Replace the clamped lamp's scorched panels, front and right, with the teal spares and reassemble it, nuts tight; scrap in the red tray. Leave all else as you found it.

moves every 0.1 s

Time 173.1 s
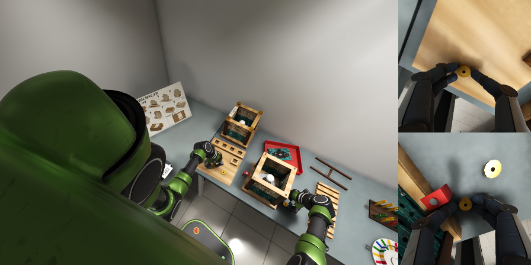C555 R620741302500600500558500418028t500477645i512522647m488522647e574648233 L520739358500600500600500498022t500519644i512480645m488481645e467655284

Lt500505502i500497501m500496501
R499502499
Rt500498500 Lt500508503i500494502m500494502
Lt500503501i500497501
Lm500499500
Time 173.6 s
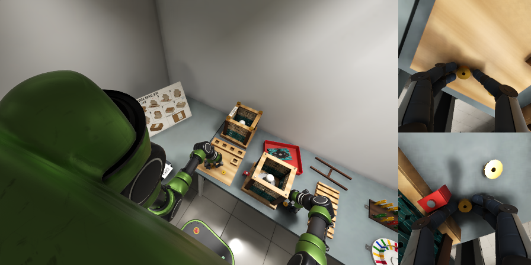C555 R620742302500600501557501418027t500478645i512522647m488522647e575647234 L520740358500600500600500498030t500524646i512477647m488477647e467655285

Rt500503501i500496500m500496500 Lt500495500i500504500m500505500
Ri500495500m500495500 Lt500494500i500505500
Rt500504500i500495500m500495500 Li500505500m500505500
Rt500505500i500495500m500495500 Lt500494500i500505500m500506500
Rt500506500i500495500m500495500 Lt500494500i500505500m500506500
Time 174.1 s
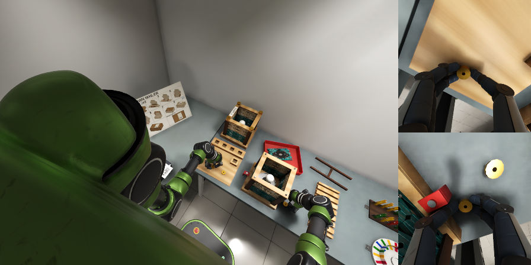C555 R620742302500600500558500418019t500481646i512517647m488517647e575647233 L520740358500600500600500498018t500518646i512483647m488483647e467655285

Rt500501500i500498500m500500499 Lt500499500i500505500m500502500
Rt500507497i500495498m500494498 Lt500494498i500503499m500504499
Rt500515493i500489495m500489495 Lt500487494i500507497m500509496
Rt500520491i500485494m500484494 Lt500480491i500512495m500514494
Rt500516493i500488495m500486495 Lt500480490i500514494m500515493
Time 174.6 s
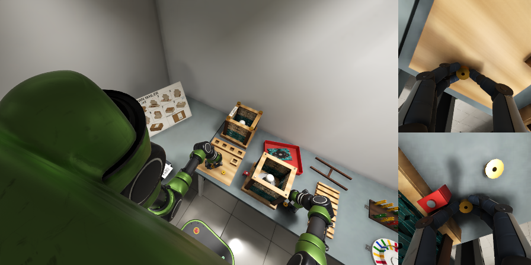C555 R620742302500600500558500418015t500484645i512515646m488517646e574647233 L520740358500600500600500498014t500515645i512484646m488484647e467655285

R500498500t500512496i500491497m500488496 L500499499t500482492m500516494
R500493499 L500493499i500515494
R502486497 L500485499m500516493
R504476494500499500500t500512495 L503473498
R507466493500497501500 L507463495500501500500
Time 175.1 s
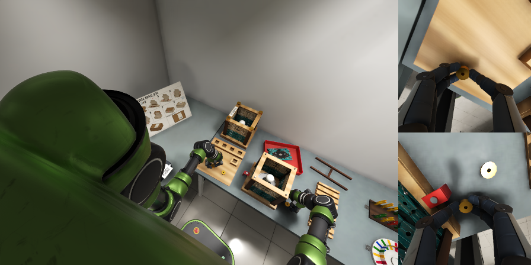C555 R621737301500600500558500419015t500483645i512515646m488517646e573648232 L520735357500600500600500498013t500515644i512484646m488484647e466655283

R511456496501494502500 L516454489500504500500
R515448501502491504500 L524449483500506500500
R518442509502488504500t500513495i500490496m500487495 L532447478500507499500
R518440515502486503500t500515493i500488495m500485494 L537447476500508499500
R514440521501485502500t500517493i500487495m500484494 L539448474499508499500
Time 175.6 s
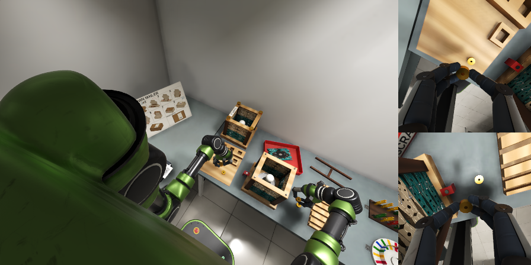C555 R626717304496600503568505427015t500484645i512515646m488517646e577647233 L530716351500600500600500491013t500515644i512484646m488484646e465655281

R511440526501485501500 L540449473499508499500
R506441531500485500500t500511496i500491497m500487496 L540450472499508499500
R502443535500485499500i500492497m500488496 L541451471500508499500
R495449540499484498500 L542453469500509499500
R489455545499484498500 L543456468500509500500
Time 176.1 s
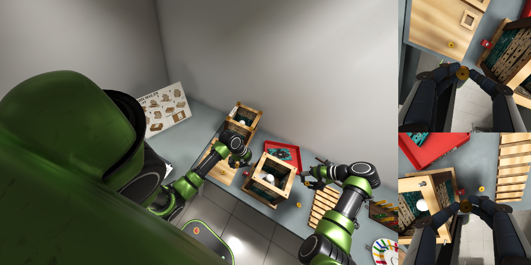C555 R629692318496600502584504445015t500484645i512515646m488517647e585639244 L550694339501600500597499477013t500515644i512484646m488484646e469655284

R483465548499484497500 L545461466499509500500
R480475547499484497500 L545468465499509500500
R481489539499487497500 L540481467500509500500
R484500528499490498500 L531494472500508501500
R490506515500494499500 L520504481
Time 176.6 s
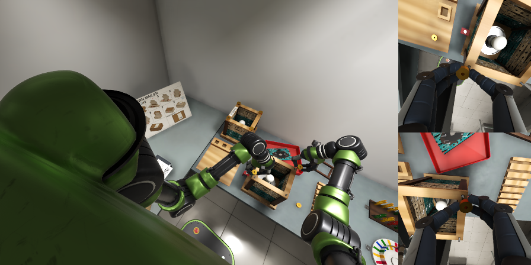C555 R622685334500600499592500461015t500484645i512515646m488517647e586630258 L565684326500600500594500466013t500515644i512484646m488484646e478654288

R495507506 L510508489
R498505501 L503508496t500484493m500517493
R499503499
R499502499 L499503499500501499500
R499502499 L499502499
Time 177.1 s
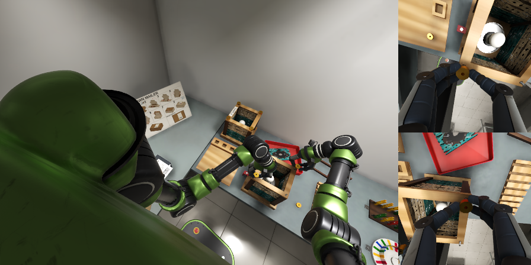C555 R621688336500600500593500464015t500484645i512515646m488517647e586629260 L568687324500600500593500464013t500515644i512484646m488484646e479653288

R499502499 L499502499
L499502500500500500500
hold
Rt500511496m500487495
L499499499
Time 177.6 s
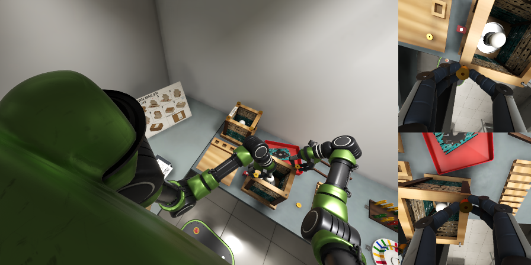C555 R621688336500600500593500464015t500484645i512515646m488517647e586629260 L568688324500600500593500464013t500515644i512484646m488484646e479653288

hold
hold
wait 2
Lt500484494i500516493
R498499498
hold
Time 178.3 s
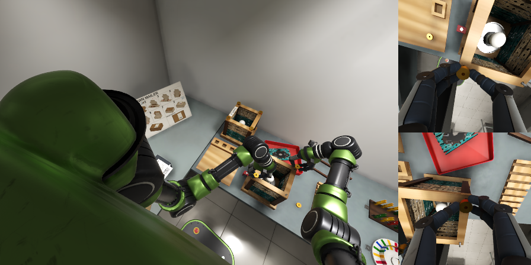C555 R621688336500600500593500464015t500484645i512515646m488517647e586629260 L568688324500600500593500464014t500516645i512485646m488485646e479653288

hold
R499499499
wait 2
L500500499
R500501500 L500502499
R500502500 L500503498
R500503500 L499504499
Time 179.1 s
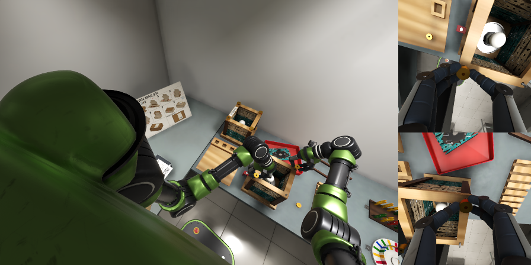C555 R621689336500600500593500464015t500484645i512515646m488517647e586629260 L568689324500600500593500464014t500516645i512485646m488485646e479653288

R499503499 L499504499
R499504499 L499504499
R499505499 L499505499
R499506499 L499506499
R499505499 L499505499
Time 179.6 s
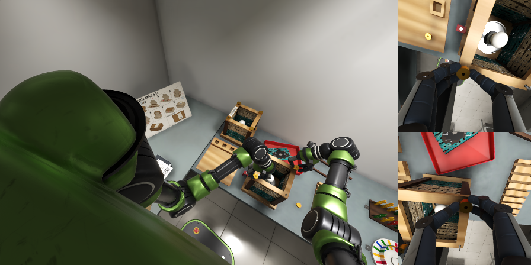C555 R621691336500600500593500464015t500484645i512515646m488517647e586628260 L568691324500600500593500464014t500516645i512485646m488485646e478654288

hold
hold
hold
hold
R509498506t500506498i500496498m500492497 L489499493t500490496i500508497m500509497
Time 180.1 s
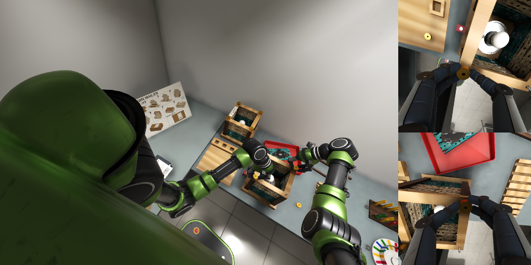C555 R621692336500600500593500464015t500483645i512514646m488517646e586628260 L568692324500600500593500464014t500516645i512485646m488485646e478654287

R515497512t500501500i500499500m500499500 L482498487t500499500i500501500m500501500
R506497518500500499500t500499500i500503501m500502500 L490499480t500501500i500499500m500498500
R490497516t500499499i500506501m500503500 L505500479t500500499i500498500m500493501
R477498501t500497500i500506500 L517499494t500501499i500497500m500494501
R477499484i500504500 L520499513
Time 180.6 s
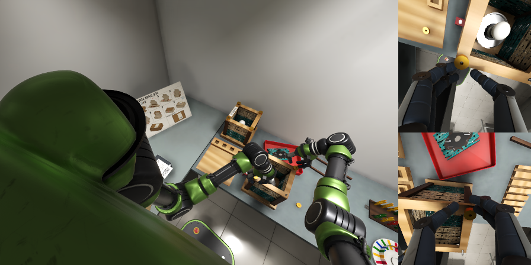C555 R621691341501600500593499464024t500481645i512518646m488526648e588623265 L568692319500600500593500464024t500519645i512475648m488483646e476654285

R480500470 L518499528m500498500
R486501464m500489498 L514498534i500510497
R502501470m500486497 L498498528i500512496
R515502481i500490498m500491498 L482498516i500507498m500511498
R525499508i500489498m500498500 L472499490i500501500m500511497
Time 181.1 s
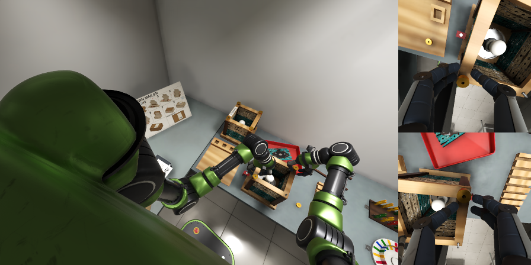C555 R621692331500600500593499464022t500480645i512521646m488517646e583634255 L568692329500600500593500464021t500520645i512484645m488480647e481653290

R523498529i500496499m500502500 L474500469i500499501m500504499
R505498536i500500501 L492500463i500497501m500499500
R490498530i500502501 L508502469i500498501m500498501
R478499508t500505499 L520500491t500494499
R477499486t500501500m500500501 L521499512t500499500
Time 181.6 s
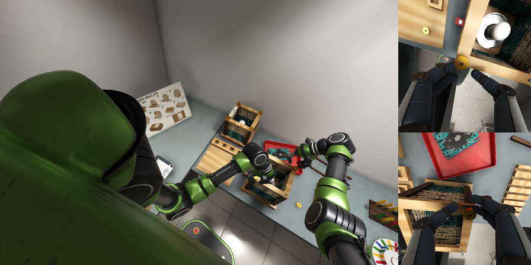C555 R622691341500600499593499464024t500479645i512519647m488523647e588623265 L568692318500600500593500464024t500521645i512478647m488481646e476654285

R481500470m500497500 L518499527
R485501463m500490498 L513498533i500510498
R501500470m500486497 L498498528i500512498
R516501482i500490497 L482499516i500505499m500510498
R525500508i500489497m500499500 L472500491i500501500m500511497
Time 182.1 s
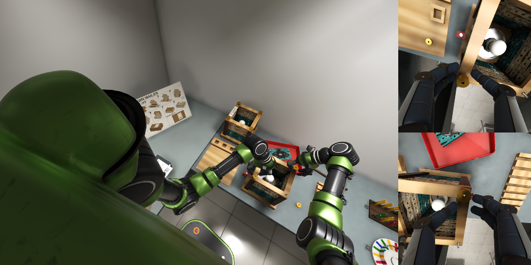C555 R621692331501600500593499464022t500480645i512521647m488518646e583634255 L568692329500600500593500464023t500520646i512482646m488479647e481653290

R523499530i500496499 L474500470i500498500m500504499
R505499536i500500501m500502501 L493500463m500501500
R490497530i500502501 L508501468m500498500
R478499507t500504499i500501500m500501500 L520499491t500494498
R477499486t500501500 L521499512t500498499m500499500
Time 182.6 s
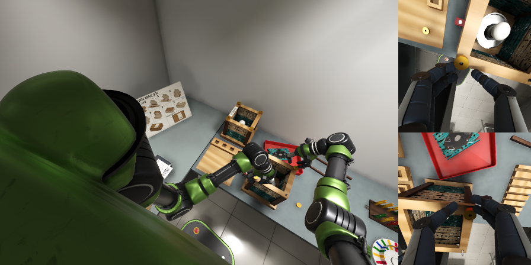C555 R621691341501600500593499464026t500479645i512520647m488525648e588623265 L568692319500600500593500464026t500521645i512474647m488480646e476654285

R480500470 L518499527i500503500
R485501463m500490498 L513499533i500510499
R502500470m500486497 L497498528t500501501i500512498m500502500
R516501481i500490498 L482499516i500505499m500511499
R525500508i500490498m500499500 L472499491i500501499m500511498
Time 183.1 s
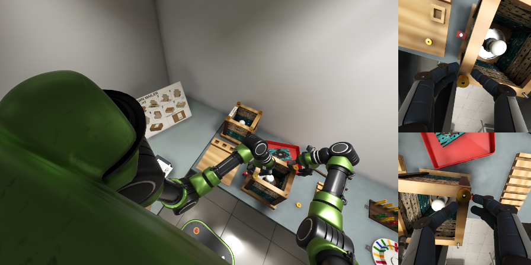C555 R619692331501600500593499464024t500479646i512522647m488518646e583634255 L569692329500600500593500464024t500521646i512482646m488478647e481653290

R523499530i500496499 L475500469i500499500m500504499
R505498536i500499500 L492500463m500500499
R490497530i500501500 L508502468t500493498i500499500m500498500
R478499507t500504499m500501500 L520500491t500494498
R477499486 L521499512t500498499
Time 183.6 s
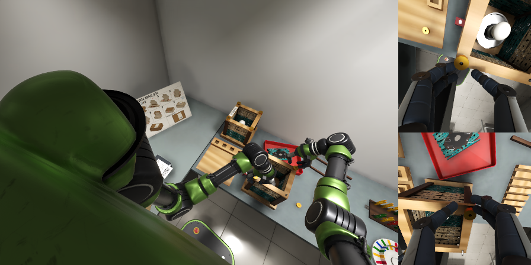C555 R622692341500600499593499464025t500479646i512519646m488522647e588623265 L568692318500600500593500464025t500521645i512478647m488481646e476654285

R480500470t500500499 L518498527
R485501463t500499500m500490498 L513498533t500501500i500509498
R502500470t500499500m500486497 L497498528i500511498
R516502482i500490498 L482499516i500505499m500511498
R525500508i500490498m500499500 L472500491i500501500m500511498
